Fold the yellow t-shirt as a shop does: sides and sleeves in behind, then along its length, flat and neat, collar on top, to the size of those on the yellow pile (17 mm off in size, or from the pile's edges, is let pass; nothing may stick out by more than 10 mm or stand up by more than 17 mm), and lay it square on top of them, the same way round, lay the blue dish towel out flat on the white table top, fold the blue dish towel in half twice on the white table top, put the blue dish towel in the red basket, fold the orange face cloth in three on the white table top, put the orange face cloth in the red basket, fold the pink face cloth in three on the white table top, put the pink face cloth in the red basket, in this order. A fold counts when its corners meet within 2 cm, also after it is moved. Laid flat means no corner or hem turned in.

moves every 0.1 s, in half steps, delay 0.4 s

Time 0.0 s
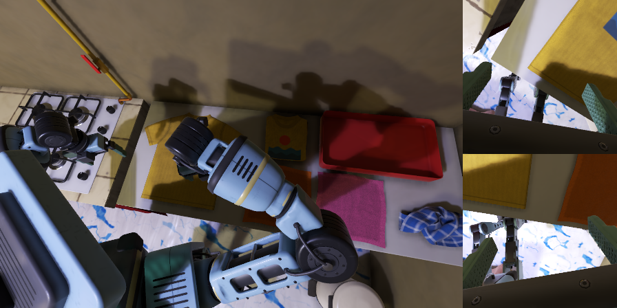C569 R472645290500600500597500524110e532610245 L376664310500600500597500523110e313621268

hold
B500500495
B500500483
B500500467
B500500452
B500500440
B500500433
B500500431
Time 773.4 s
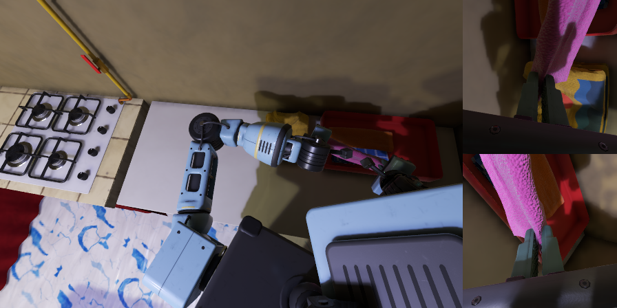C569 R607676303533574558536433565007e646642220 L559676329533575558464567435007e468646322

R507502510500498500500 L506502505500498500500
R517504521500496500500 L513502510502496501500
R526506529502492501500 L520506518502492501500
R532506536502490501500 L524506520503490499500
R535506540503490499500 L525506522503490499500
R535506540503490499500 L525506522503490499500
R533508539501490498500 L527506523503490499500
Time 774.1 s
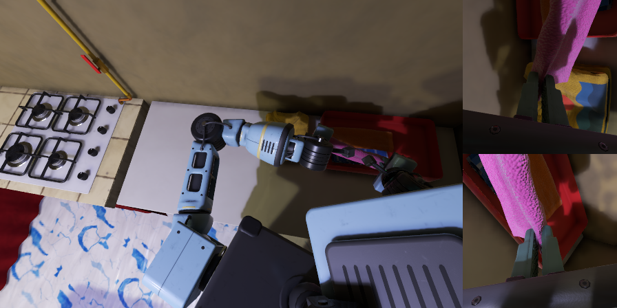C569 R609676305532574559535433565007e646643219 L560676330532574559465567434007e470646322

R533508539500490500500 L527508523503490499500
R533508539502490501500 L528508521503490499500
R533508539503490499500 L526508520503490499500
R533510539503490499500e498498504 L526510520503490499500
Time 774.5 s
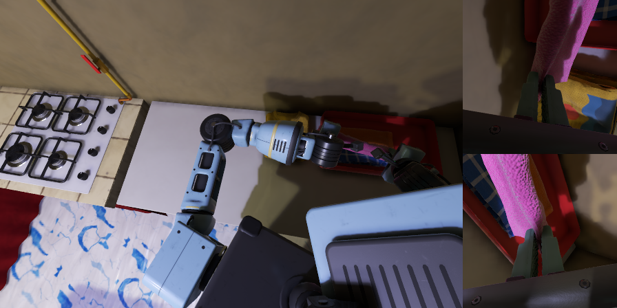C569 R617678314527573563529432567007e647644218 L566678336527573562471568433007e476646321

R533510539503490499500 L528510521503490499500
R533512539504490500500 L528512521503492499500
R533514539504490500500 L529512519504492500500
R534516537503490499500 L529514519505490498500
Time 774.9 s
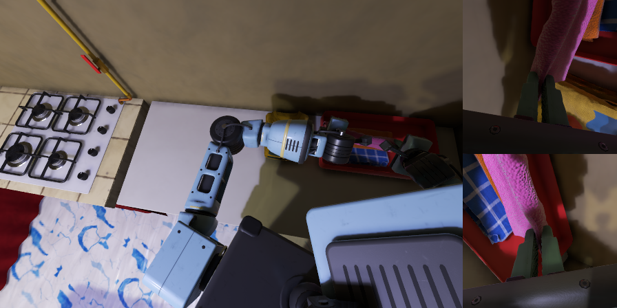C569 R624680322523572565524431568007e647646218 L572680340522572566476569432007e484647319

R534516537503490497500 L529514519505490498500
R533518535505492498500 L529518519504490500500e536500483
R533518535504492500500 L529520518503490499500
R533522535503490499500 L529520518503492497500
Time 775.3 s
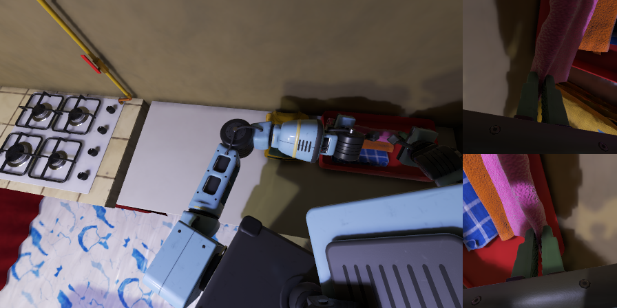C569 R631682331518571569519429568007e646647220 L578682345518571569481571432007e491648317

R529528533503490497500 L526526516505492498500
R522534525 L520534514
R514540517503496499500 L514540508503496499500
R507536508 L506536505
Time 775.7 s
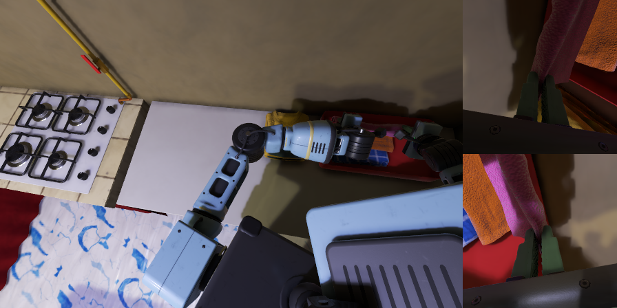C569 R639686339514569571514427567007e643649223 L584686349513569571487573432007e499649313

R504524502 L502526501
R500514500 L500512500
hold
hold
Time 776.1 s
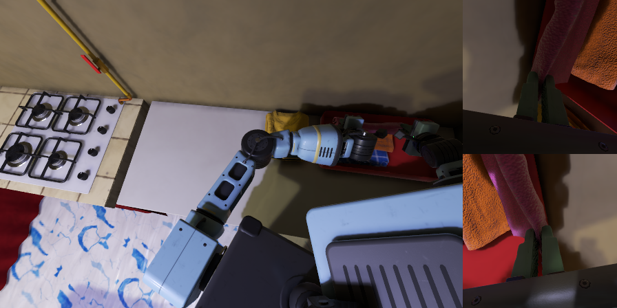C569 R643694343511567573510426567007e641653226 L588694352511567573490574434007e505653310

hold
L498500499500498500500
hold
hold
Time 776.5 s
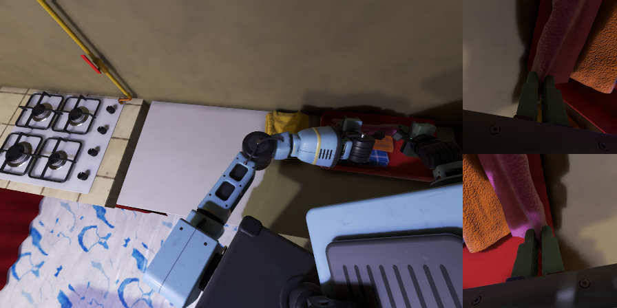C569 R643697344511567573510426566007e640655227 L588696352511567574490574434007e506655309

hold
hold
hold
hold
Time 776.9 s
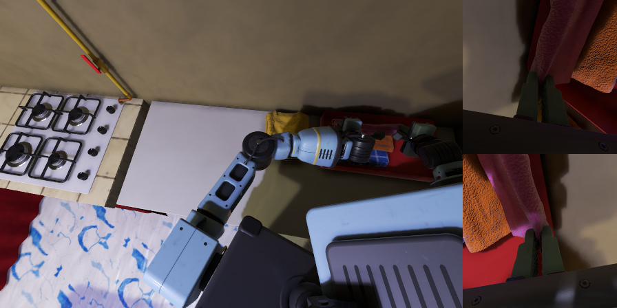C569 R643697344511567573510426566007e640655227 L588696352510567574490574434007e506655309

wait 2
R500500500500498500500
R499502497 L501502498
R499506493 L501506494
R497512488 L499512487
R497516481 L497518481
R498520479498500499500 L496520480498500499500
R497520477496500500500 L495520478496500500500
R497520477496500500500 L495520478494500499500
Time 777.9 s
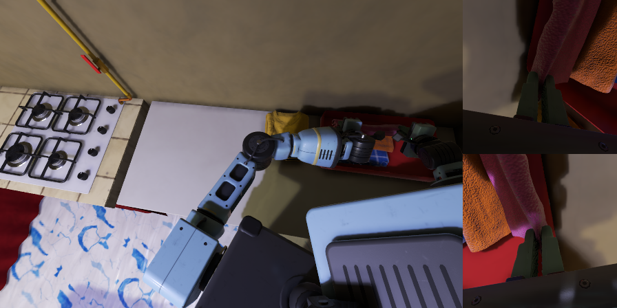C569 R643697343510567573510426566007e640655226 L588697351511567574490574434007e506655309

R497520477494500499500 L497520477493500501500
R495522476493500501500 L497522477493498501500
R495520476490498502500e507496490 L497520477491498500500
R498522475490498502500e507494494 L495520476490500502500
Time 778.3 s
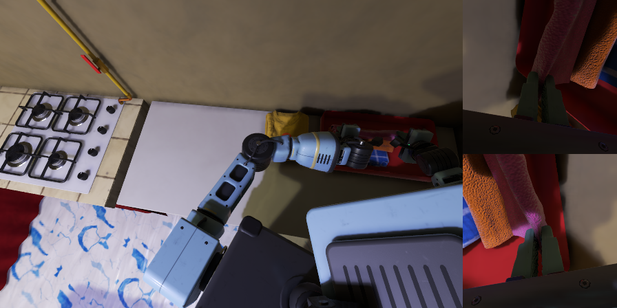C569 R643700339511568573510427567007e642657223 L588700347511568573490574433007e505658309

R497518477489500500500 L496520474490500502500e500502500
R496520474488500501500 L496522474488500501500
R496518474488500501500 L496518474488500501500
R496520474487500501500 L496520474486500502500
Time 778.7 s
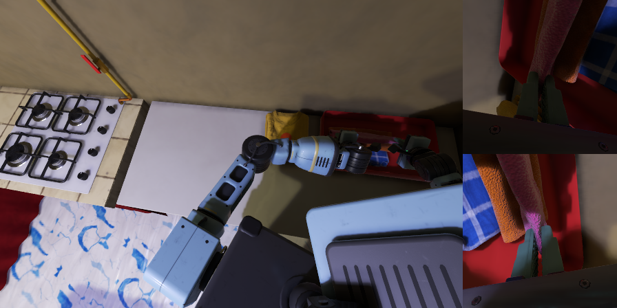C569 R642706334510572569511431571007e644658220 L587705342510572569490569429007e505660308

R496520474486500502500 L496520474486500502500
R496520474486500502500 L496520474486500502500
R497520472486500502500 L496518474487500501500
R496516474487500501500 L496516474488500501500
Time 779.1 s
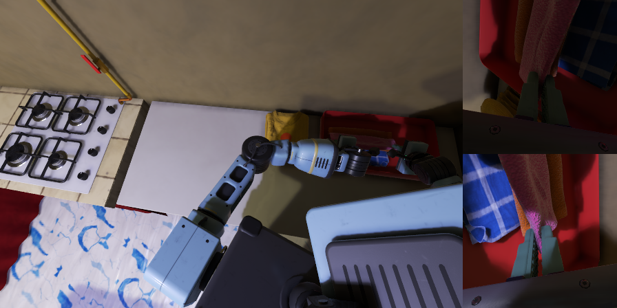C569 R641709329509576564511436576007e645657218 L586709337509577564489564424006e505661308

R497512481488500501500 L497512481490500502500
R498508490 L499508488
R500504496
hold
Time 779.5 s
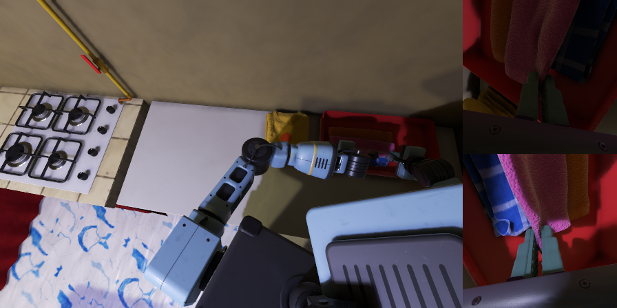C569 R640713323508582556512443582007e646657217 L585713331508583556488556418006e504664307

hold
hold
R500500500500500500515 L500500500500500500516
hold
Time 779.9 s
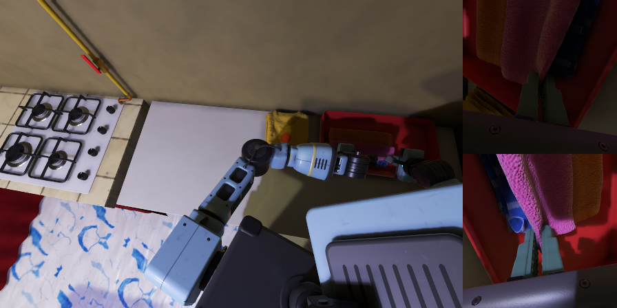C569 R640716320507586551513448585007e646657217 L585716328508586551487552415006e504665307

hold
hold
hold
hold
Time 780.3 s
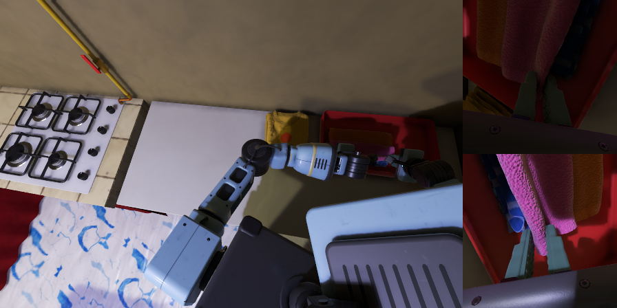C569 R640716320507586551513448585021e646657217 L585716328508585551487552415017e504665307

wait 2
R500494496498500499500 L500494496498500499500
R499488488 L498488490497500501500
R498480484496500500500 L496480485496500500500
R497476481495500502500 L498476479496500500500
R497472483493500501500 L499472482493500501500
R498472486493500501500 L498470486493500501500
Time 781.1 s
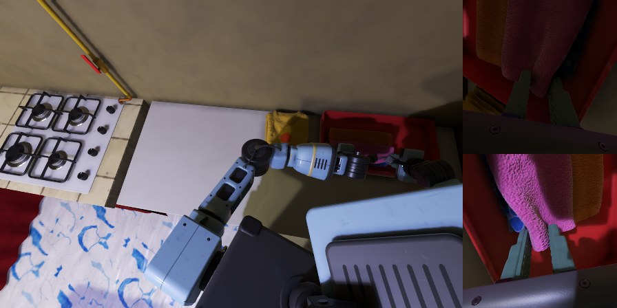C569 R640715319508586551513449585022e646657216 L585715327508586551487551415022e504665307

R500468491493500501500 L498470490493500501500
R499468493493500501500 L499470493493498501500
R500466496493500501500 L501468494493500501500
R500468496491500500500 L500466496493500501500
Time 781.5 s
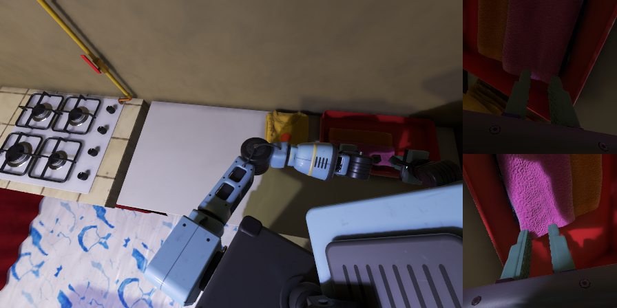C569 R639711316507588547513452587022e648654214 L584710324507588548487548413022e504663308

R500468496491500500500e497474512 L499468497490500502500
R499468497493500501500 L500468500493500501500
R500476500495500502500 L500474500495500502500
R500484500496500500500 L501484498496500500500
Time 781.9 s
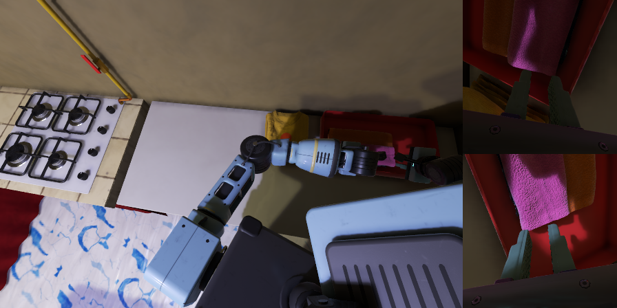C569 R639703314506590543513457589022e648651215 L584703322507590543487543411022e504660308

L501492498
hold
L500500500
hold
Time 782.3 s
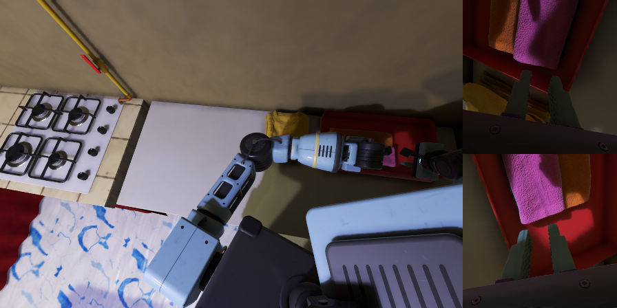C569 R639697313505592538514462591022e647646217 L584697322506592538486538409022e505657309

R499500497500500500540 L498500499500500500540
R494496489504500502540 L494500489504500500540e494496504
R487490475506500501540 L488498477509500500540
R479486460510500498540 L481496465513500499540
R472484450512502497535 L475496458517500497538
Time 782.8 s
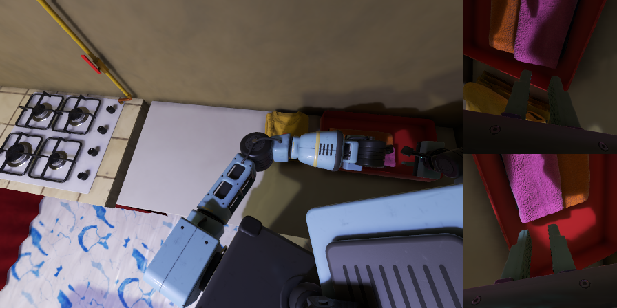C569 R639696313506593537513463592022e647646217 L584696321506593537486538408022e505657309

R468486448513504499500 L471498456517502497500e484492510
R468486450513504499500 L471498458517504497500e486476511
R468486450512508499500 L469500462519506497500e489472510
R466486449512510497500 L468502464519508497500e491470509
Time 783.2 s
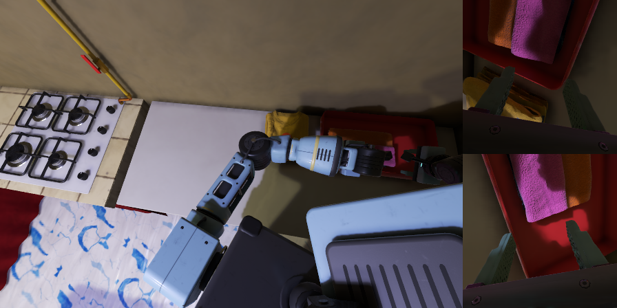C569 R636694308506591541513458590069e650646211 L582695317506590543487543411062e504656310

R466490449512512497500 L467504465517508497500e491466509
R468488450512512499500 L469502466517508497500e498464505
R473490462509510500500 L475502473513508499500e502470501
R481494474504506500500 L482502481509506500500e505480498
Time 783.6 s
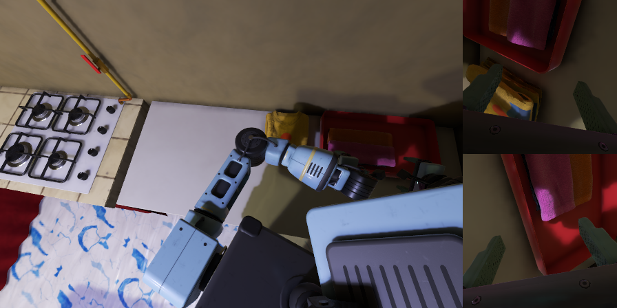C569 R629691297510586550516450585090e654645200 L575695308510583554486555418090e501653312

R492498488503502499500 Le503488499
L497502497
R500500500500500500500 L500500500
hold
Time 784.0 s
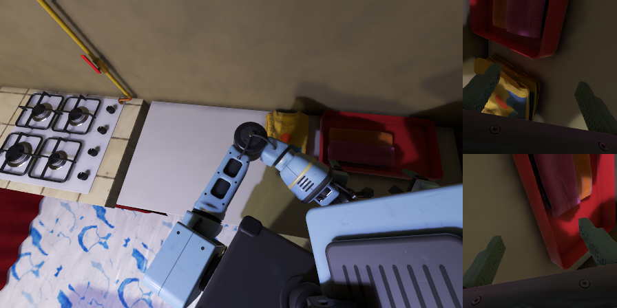C569 R622689287516582556522442578090e655646192 L569696301516575564482566427090e500646313

hold
hold
hold
hold
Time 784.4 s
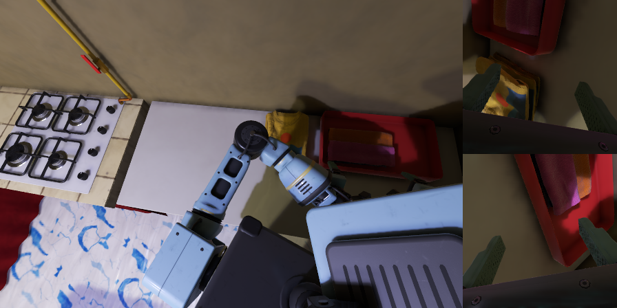C569 R621689286517581557523441577090e656646191 L568696300517574565482567428090e500645313

hold
hold
hold
hold
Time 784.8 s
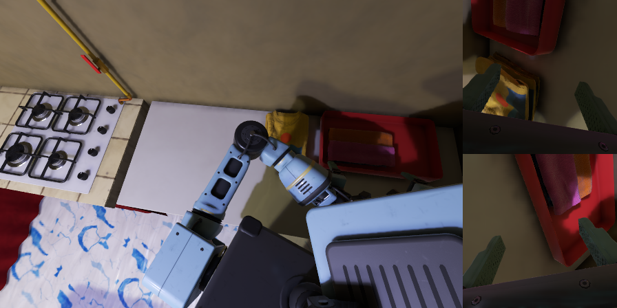C569 R621689286517581556523441578090e656646191 L568696300517574565481567428090e500645313

hold
hold
hold
hold
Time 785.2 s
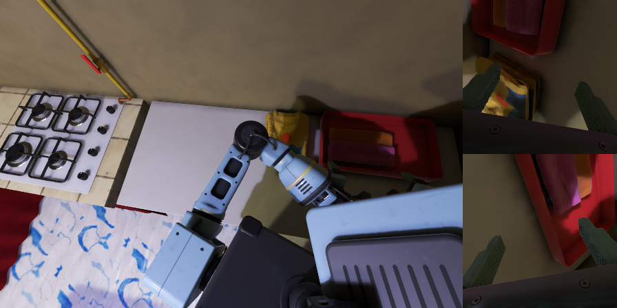C569 R621689286517581556523441578090e656646191 L568696300517574565481567428090e500645313

done
